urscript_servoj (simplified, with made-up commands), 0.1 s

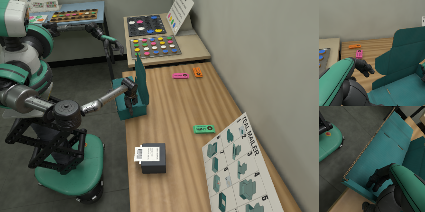R joints 87 36 -92 82 -82 70 125, 521 -121 846, 4 -32 -95, -13 94 -32, 29, tips 15 21 123, 24 65 124, 4 65 124, -10 41 58, -22 41 52. L joints -10 76 20 127 86 -44 43, 462 226 1018, 8 -63 -77, -100 -2 -9, 70, tips 15 -4 124, 24 -89 126, 6 -90 125, -10 -40 66, -22 -39 59. Torso joints 246. Base. Camera 573 -974 1706, 10 71 -70, 99 -16 -3
right: servoj([1.5206, 0.6258, -1.6075, 1.4227, -1.4310, 1.2234, 2.1804])
right: rq_move(177)
right: set_thumb([0.015, 0.021, 0.123])
right: set_index([0.024, 0.065, 0.124])
right: set_middle([0.004, 0.065, 0.124])
right: set_ring([-0.010, 0.041, 0.058])
right: set_little([-0.022, 0.041, 0.052])
left: servoj([-0.1738, 1.3216, 0.3468, 2.2248, 1.5039, -0.7759, 0.7532])
left: rq_move(68)
left: set_thumb([0.015, -0.004, 0.124])
left: set_index([0.024, -0.089, 0.126])
left: set_middle([0.006, -0.090, 0.125])
left: set_ring([-0.010, -0.040, 0.066])
left: set_little([-0.022, -0.039, 0.059])
set_torso([0.246])
set_base([0.000, 0.000, 0.0000])

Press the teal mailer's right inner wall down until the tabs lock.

right: servoj([1.5268, 0.6613, -1.5584, 1.4252, -1.3638, 1.2440, 2.1300])
right: rq_move(147)
right: set_thumb([0.015, 0.019, 0.124])
right: set_index([0.024, 0.075, 0.125])
right: set_middle([0.005, 0.073, 0.125])
right: set_ring([-0.010, 0.040, 0.062])
right: set_little([-0.021, 0.040, 0.055])
left: servoj([-0.1733, 1.3230, 0.3447, 2.2251, 1.5029, -0.7741, 0.7546])
left: rq_move(69)
left: set_index([0.024, -0.090, 0.126])
left: set_little([-0.021, -0.039, 0.059])
set_base([0.000, 0.000, 0.0001])
